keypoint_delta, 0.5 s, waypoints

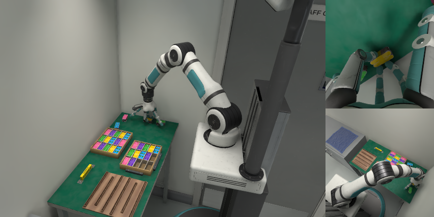R -54 896 1378, 4 99 10, 40 -11 91, 28, tips 0 -21 148, 113 -36 129, 13 18 147, -13 18 147, -111 -36 131. Base. Camera 917, 2 51 86, 100 -4 0

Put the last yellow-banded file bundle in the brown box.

R501466498501499503497500495t500503498i498500502m500499499r501498499l501501500 B500500500
